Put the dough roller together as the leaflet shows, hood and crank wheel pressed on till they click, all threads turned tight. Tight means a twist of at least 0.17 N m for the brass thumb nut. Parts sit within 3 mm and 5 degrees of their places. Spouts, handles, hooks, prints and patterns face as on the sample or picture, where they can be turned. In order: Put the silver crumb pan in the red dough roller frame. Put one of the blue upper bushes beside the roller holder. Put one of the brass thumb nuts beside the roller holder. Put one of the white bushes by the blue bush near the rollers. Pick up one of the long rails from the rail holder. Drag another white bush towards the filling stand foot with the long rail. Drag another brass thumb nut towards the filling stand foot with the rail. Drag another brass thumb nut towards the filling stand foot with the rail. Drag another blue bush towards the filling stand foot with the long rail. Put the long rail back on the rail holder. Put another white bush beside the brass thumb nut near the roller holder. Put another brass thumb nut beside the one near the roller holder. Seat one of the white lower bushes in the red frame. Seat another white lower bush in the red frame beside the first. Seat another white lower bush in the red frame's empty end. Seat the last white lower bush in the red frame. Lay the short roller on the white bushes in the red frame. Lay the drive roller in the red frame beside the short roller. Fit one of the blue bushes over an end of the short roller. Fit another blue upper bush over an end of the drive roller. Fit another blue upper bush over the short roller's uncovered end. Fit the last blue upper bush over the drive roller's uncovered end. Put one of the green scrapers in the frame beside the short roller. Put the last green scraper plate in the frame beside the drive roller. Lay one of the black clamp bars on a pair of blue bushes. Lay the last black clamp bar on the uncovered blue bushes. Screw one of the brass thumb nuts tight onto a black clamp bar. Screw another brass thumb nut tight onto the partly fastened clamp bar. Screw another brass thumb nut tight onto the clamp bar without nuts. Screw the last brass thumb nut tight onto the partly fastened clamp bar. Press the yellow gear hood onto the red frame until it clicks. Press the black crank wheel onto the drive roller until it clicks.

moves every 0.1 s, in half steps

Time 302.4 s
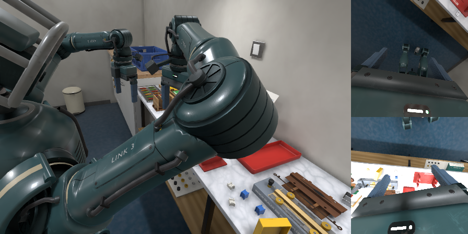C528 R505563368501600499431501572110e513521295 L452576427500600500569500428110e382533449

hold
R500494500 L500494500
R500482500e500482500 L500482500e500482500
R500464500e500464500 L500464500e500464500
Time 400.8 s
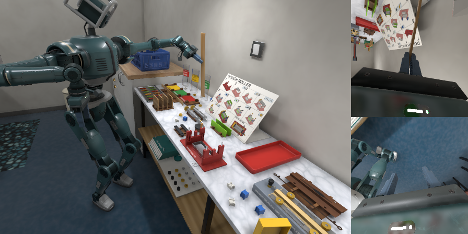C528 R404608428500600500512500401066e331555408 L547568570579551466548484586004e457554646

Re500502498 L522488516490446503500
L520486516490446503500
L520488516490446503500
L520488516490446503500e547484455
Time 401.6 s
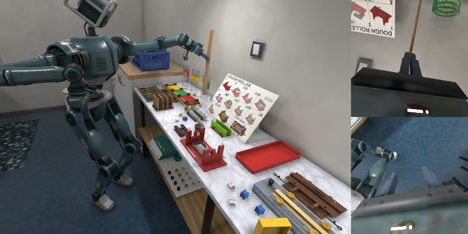C528 R404608428500600500512500401066e331554408 L558564577580555523473498596004e475550629

L557512532494464501500
L569522535496476502500
L577528536
L577530536500498500500
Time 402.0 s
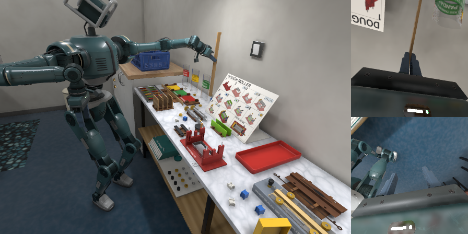C528 R404608428500600500512500401066e331554408 L572568585575556534459500591004e480551620

L566526541
L550522545
L523514553
L500508560
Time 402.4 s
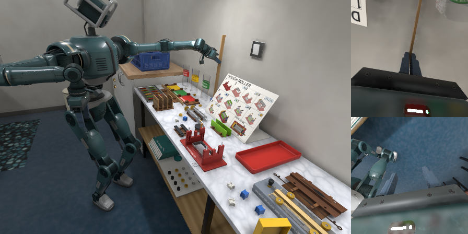C528 R404608428500600500512500401066e331554408 L581572595576556534459500591004e481552620

L483506563e471498547
L478508558500500500500
L482512542
L487520525
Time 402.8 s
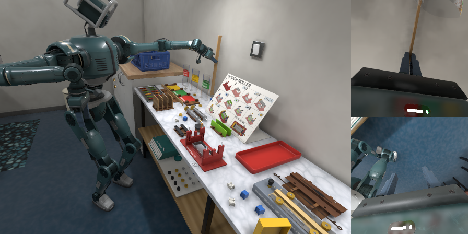C528 R403608428500600500512500401066e331555408 L577574605576556534459500591004e475553629

L495528512
L497532506
L500532502
L500530498
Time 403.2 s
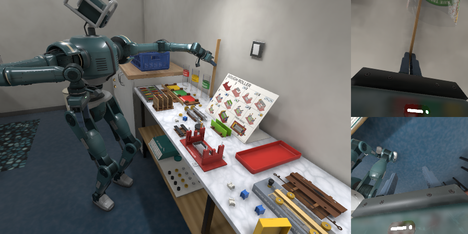C528 R404608428500600500512500401066e331555408 L576581607576556534459500591004e473555631

L503524490
L508514481
L513506473
L513502469
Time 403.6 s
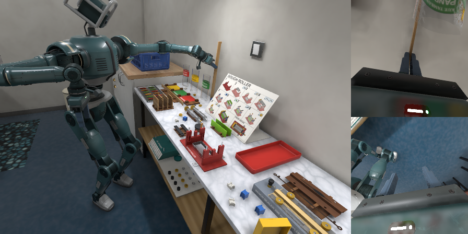C528 R404608428500600500512500401066e331555408 L578584602576556534459500591004e475556628

L514500465
L516498465
L515500467
L513498471
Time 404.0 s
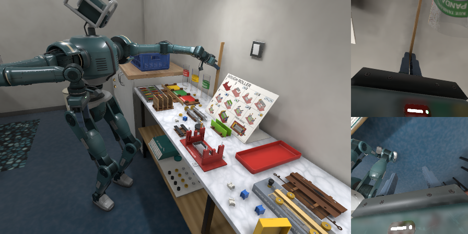C528 R404608428500600500512500401066e331555408 L581584595575556534459500591004e479556622

L508492483
L503482494
L498468502
L498458504500502500500
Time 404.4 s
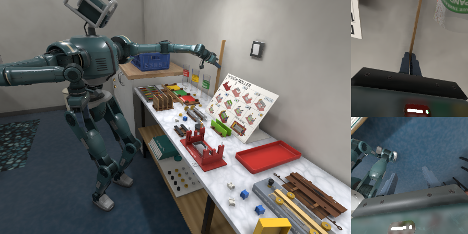C528 R404608428500600500512500401066e331555408 L582579594576556534459500591004e480555620

L498460502502512498500
L496470498504524498500
L497480494506536497500
L497490492508544497500
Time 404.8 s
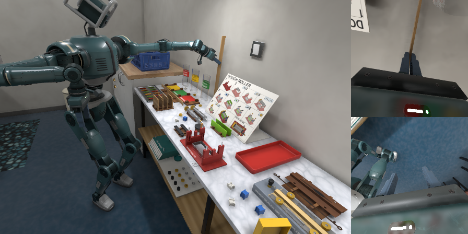C528 R404608428500600500512500401066e331555408 L581573593582554520478497597004e477553625

L495498489509550495500
L493500487509552495500e463496542
L491502487508554497500
L491500489510554497500
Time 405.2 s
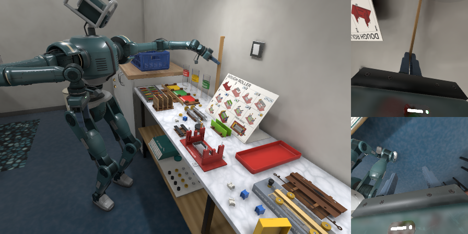C528 R404608428500600500512500401066e331555408 L579574591585552491516491598004e470553634

L491502491510552497500
L493500491508546497500
L495500493504528496500
hold
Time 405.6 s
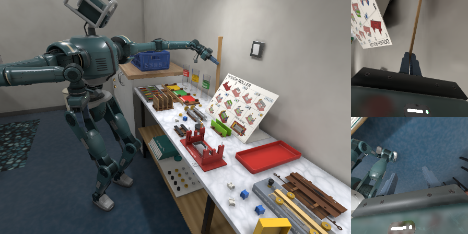C528 R404608428500600500512500401066e331555408 L578574589582550472540486590004e467554638

hold
hold
L496500496504518500500
L493502493506534499500
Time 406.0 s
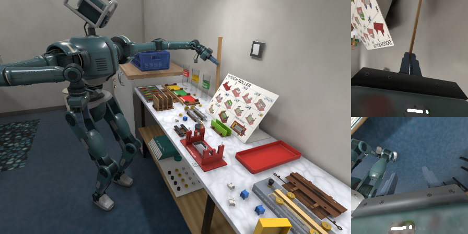C528 R404608428500600500512500401066e331555408 L578574589579551466548484586004e466554638

L491502493506540497500
L489502493508542497500
L487502491508546497500
L487500489508548497500
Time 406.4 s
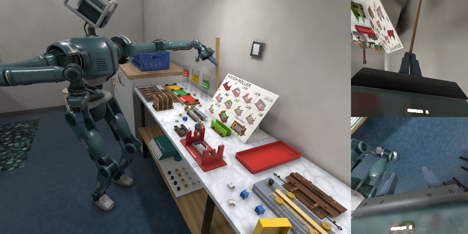C528 R404608428500600500512500401066e331555408 L575574587566552446572479567004e467555638

L485502490509548495500
L485506492509548495500
L488516495506536497500
L492524495504522498500
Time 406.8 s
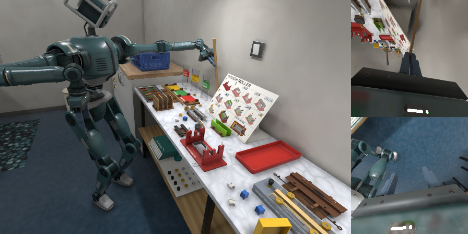C528 R404608428500600500512500401066e331555408 L573577586549554431587475542004e472557633

L496530498
L500532500
L500534500
L500530500
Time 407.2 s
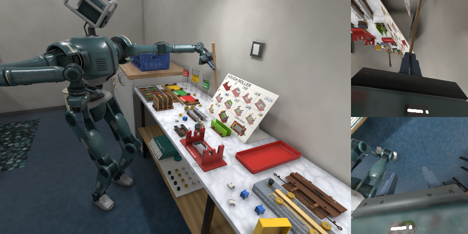C528 R404608428500600500512500401066e331555408 L572583585547554430588474540004e472559632

L492522497
L483512494
L473506489
L467502485
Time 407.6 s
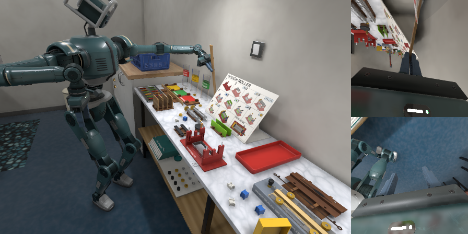C528 R404608428500600500512500401066e331555408 L568586584548554431588474540004e469560635

L465500484
L465500484500502500500
L465498484
L465498484
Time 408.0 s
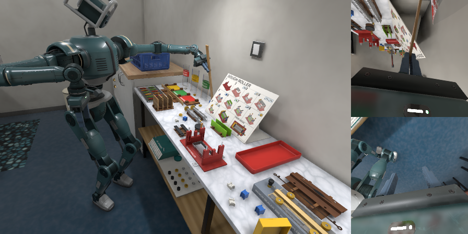C528 R404608428500600500512500401066e331555408 L561586580547554430588474540004e464559640

L465500484
L465500484
L465500484
L465500484
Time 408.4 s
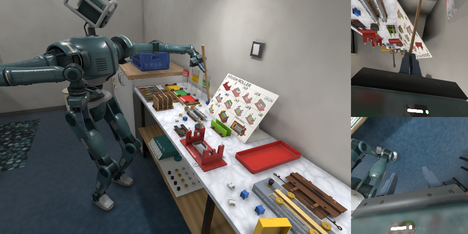C528 R404608428500600500512500401066e331555408 L554586577547554430588474540004e459558644

L467500487
L469500487
L483494492
L496486498
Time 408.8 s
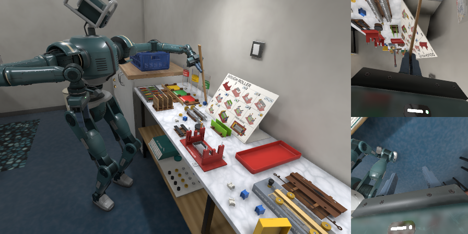C528 R404608428500600500512500401066e331555408 L549585575547554430588474540004e456557647

L502470500
L500454500
L494440497
L486434495
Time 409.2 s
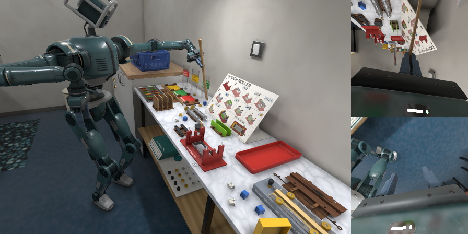C528 R404608428500600500512500401066e331555408 L548575575547554430588474540004e456556647

L471438489502500500500
L455450489506498503500
L439482502519498512500
L432514517532496521500
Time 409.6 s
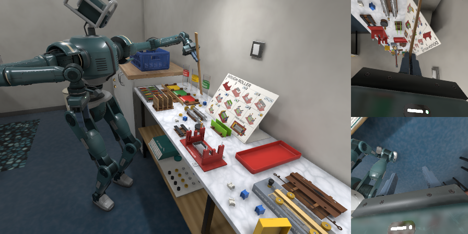C528 R403608428500600500512500401066e331555408 L538568574545563437589475538004e453554648

L430538531541494526500
L430550537545494529500
L431560541547494529500
L433562543545492529500
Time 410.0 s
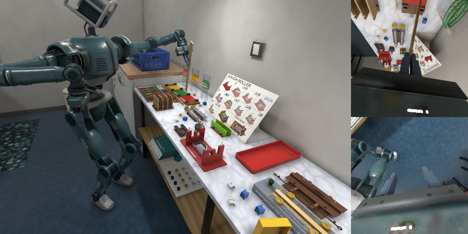C528 R404608428500600500512500401066e331555408 L523578582533587463591481536004e452554649

L437568544545492529500
L439574546545494529500
L441584544545494529500
L443590546545494529500
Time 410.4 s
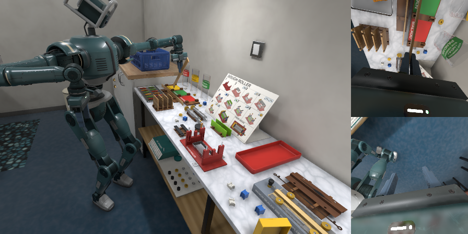C528 R404608428500600500512500401066e331555408 L510594592514599496593488536004e453555649

L447596547545494529500
L451598545545494529500e524510486
Re500504500 L455602546543492527500e526512481
L457602544542492526500e530516479
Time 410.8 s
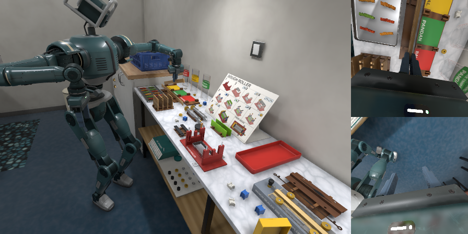C528 R404608428500600500512500401066e331555408 L500616602494596528592495538004e457557646

L459598544540494524500
L464592540538496522500
L471580529528496517500
L482562518517496512500
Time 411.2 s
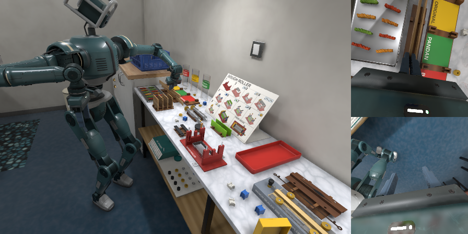C528 R404608428500600500512500401066e331555408 L493634609479585549591499541004e463562641

L491544509508498505500
L498532504504500502500
L500516500
L500506498
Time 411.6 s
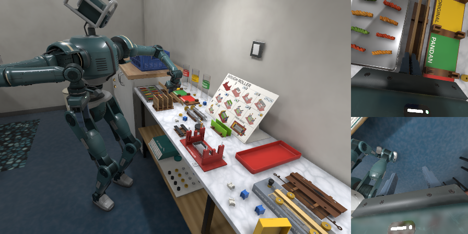C528 R404608428500600500512500401066e331555408 L493639610477583551591500541004e465565638

hold
hold
hold
L500506500
L500514500
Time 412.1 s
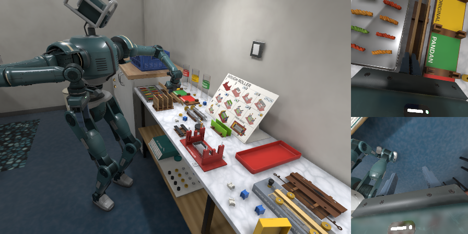C528 R404608428500600500512500401066e331555408 L492640610477583551591500541004e466565638

L500516498
L502516498
L502514498
L500512500
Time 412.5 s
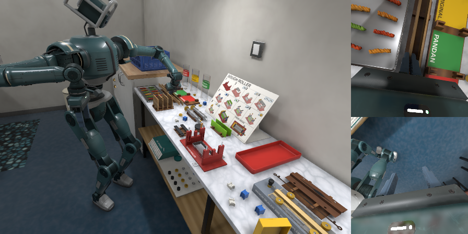C528 R404608428500600500512500401066e331555408 L493643609477583551591500541004e466567637

L498508500
hold
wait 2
L500504500
L500506500
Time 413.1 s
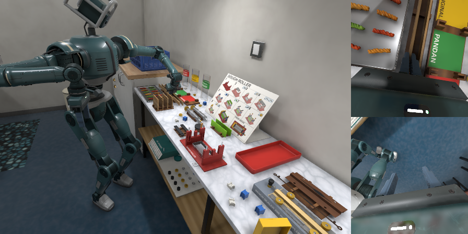C528 R404608428500600500512500401066e331555408 L493645610477583551591500541004e466567637

L500506500
L500502500500500500513
hold
hold
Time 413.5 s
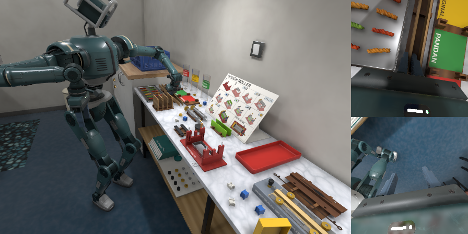C528 R404608428500600500512500401066e331555408 L493645610477583551591500541014e467567637

hold
L500498500
L500488500
L500474500
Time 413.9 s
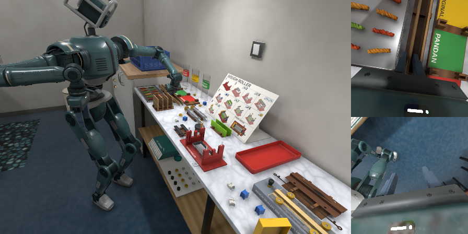C528 R404608428500600500512500401066e331555408 L493644610477583551591500541017e466567637

L500452500
L500432500
L500412500
L502404504500504500519
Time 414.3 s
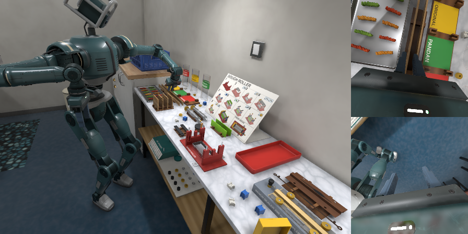C528 R404608428500600500512500401066e331555408 L493631609477583551591500541017e464563640

L512414521498516500500
L522432538494530501500
L531458553492540501500
L534480560490544501500
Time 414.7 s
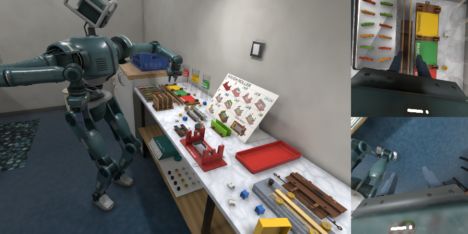C528 R404608428500600500512500401066e331555408 L497616616487585551597501523036e457558646

L532494556490542501500
L529498547492538501500
L535500554492544499500
L543500569492556499500
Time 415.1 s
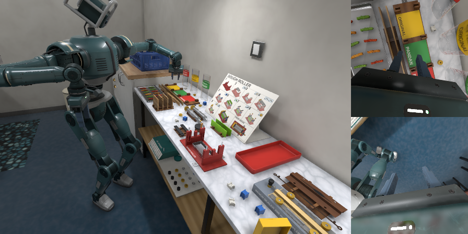C528 R404608428500600500512500401066e331555408 L504616628501588547600503492036e448556652

L548500581494564497500
L550500584498566498500e441490526
L543500571500558496500
L536500556502548496500
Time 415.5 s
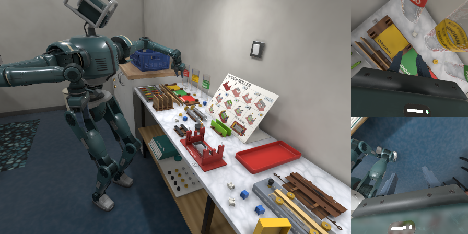C528 R404608428500600500512500401066e331555408 L514616644522590539587500450036e436553656

L529502549504540496500
L529506547504540496500
L533522552505544494500
L533538554505546494500
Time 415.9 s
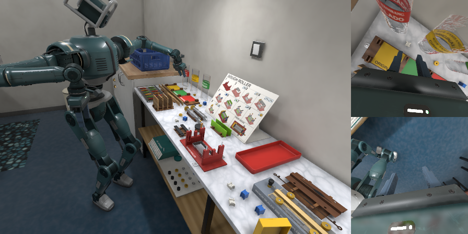C528 R404608428500600500512500401066e331555408 L520618654535588532568500426036e431552658

L524548539502532496500
L512550519502516498500
L506552505
L502554502
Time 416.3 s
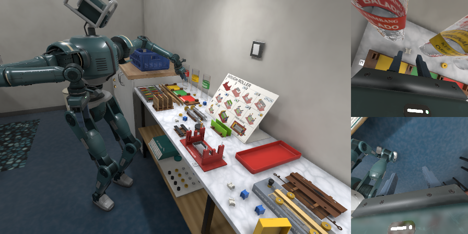C528 R404608428500600500512500401066e331555408 L523628660541587528555500417036e433552657

L506562505
L510566505
L512552505
L510534505
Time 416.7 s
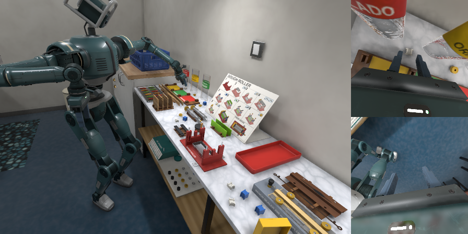C528 R404608428500600500512500401066e331555408 L525641661541587528555501417036e439554655

L506516505
hold
hold
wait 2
L502504502
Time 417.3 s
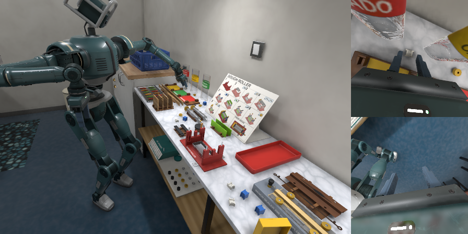C528 R404608428500600500512500401066e331555408 L526643662541587528555500417036e441554655

L504512504
L505520507500502500500
L507524509
L509522507
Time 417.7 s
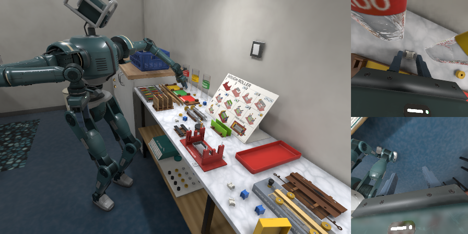C528 R404608428500600500512500401066e331555408 L527646663542587527555500416036e443556654

L508516505
L504508502
hold
hold
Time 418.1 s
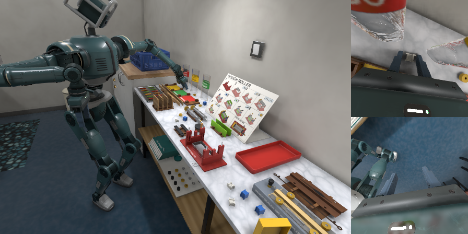C528 R404608428500600500512500401066e331555408 L528648664542587528554500416036e445556653

L500500500500500500463
hold
hold
hold
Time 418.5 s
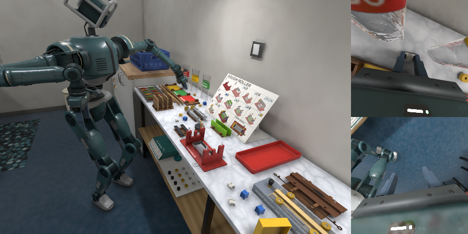C528 R404608428500600500512500401066e331555408 L528648664542587528554500416024e445556653

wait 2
L498488498
L494472497
L485452490
L474440483e450486521
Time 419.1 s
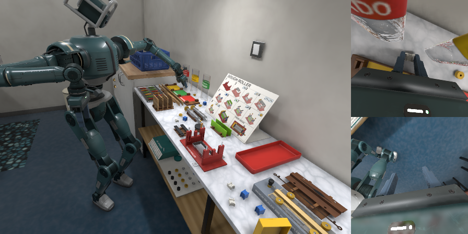C528 R404608428500600500512500401066e331555408 L526643663542587528555500416024e441555655

L464432480e435486521
L456428477
L454428477
L456432479
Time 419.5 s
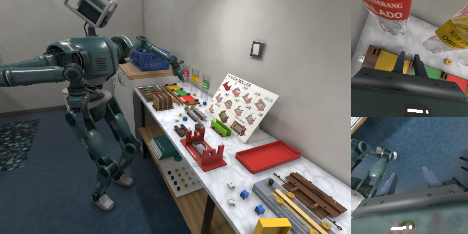C528 R404608428500600500512500401066e331555408 L518628658542586528554500416024e428551658

L469444487
L483456490
L494466483
L496470465
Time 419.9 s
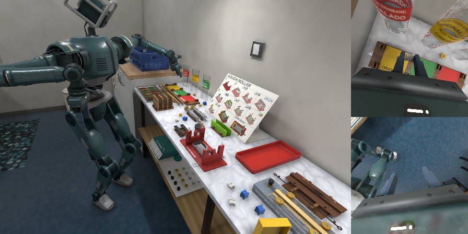C528 R404608428500600500512500401066e331555408 L513618655542587527554500416024e421549659

L495478435e510506499
L492488405e522510498
L490496380e543512494
L490498368e557514492
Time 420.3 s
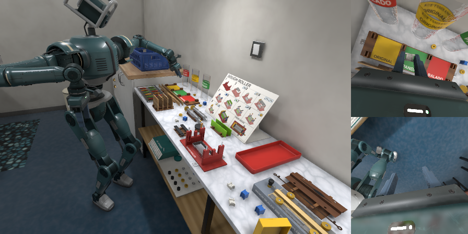C528 R404608428500600500512500401066e331555408 L512615637542587528555500416024e426551659

L488500366
L488502364
L488502364
L488502364
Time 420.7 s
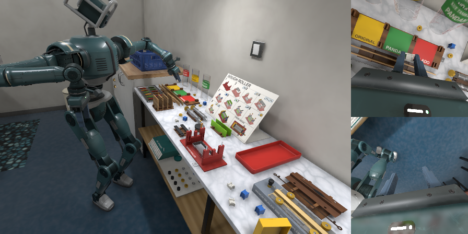C528 R404608428500600500512500401066e331555408 L509615608542586528555500416024e444555653

L488500366
L486502366
L486500364e610522407
L488500364
